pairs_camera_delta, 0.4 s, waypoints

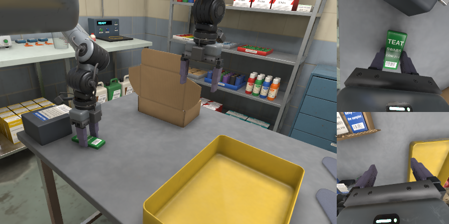R 93 -89 684, -8 89 45, 85 29 -44, 94. L -270 91 749, -7 89 45, 38 -39 84, 44. Base. Camera 451, 7 -89 -45

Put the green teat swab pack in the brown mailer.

R: rotation rx=-0.1 ry=+0.0 rz=+0.0 grip=+1 | L: position x=+1 y=-12 z=-6 rotation rx=+0.0 ry=+0.0 rz=-0.1 grip=-5 | base forward=+0 left=+0 turn_left=+0.0
